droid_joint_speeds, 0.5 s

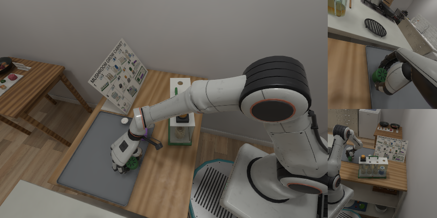R joints -13 33 104 46 44 -117, 603 253 47, 0 0 -100, 30 95 0, 48, tips 21 31 176, 34 100 178, 8 100 178, -14 58 82, -31 59 74. Torso joints 573. Base. Camera 341 312 791, 34 -46 -82, -83 -55 -4

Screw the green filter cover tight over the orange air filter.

[-0.01, -0.40, -0.01, -0.42, 0.17, 0.61, 0.76, 0.000, 0.000, 0.000, 0.000, 0.000, 0.000, 0.000, 0.000, 0.000, -0.001, 0.005, -0.003, -0.002, 0.002, -0.004, 0.000, 0.000, 0.000, 0.000]
